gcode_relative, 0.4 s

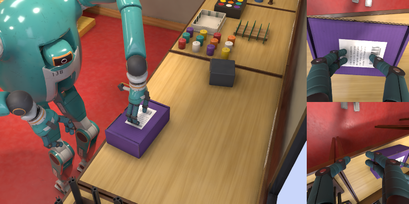R 402 -255 124, 11 37 -92, -5 93 37, 35, tips 0 -27 146, 12 26 147, -12 26 147. L 535 2 93, 1 0 -100, -9 100 0, 53, tips 0 36 146, 12 -34 147, -12 -33 146. Base. Camera 1057 -641 933, -42 60 -68, 82 57 -1

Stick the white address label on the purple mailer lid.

T2 G91 G1 X-7.6 Y7.0 Z25.1 A-0.7 B-0.4 C-0.1 S55.1
T2 M100 (middle) 0.0 -1.9 0.5
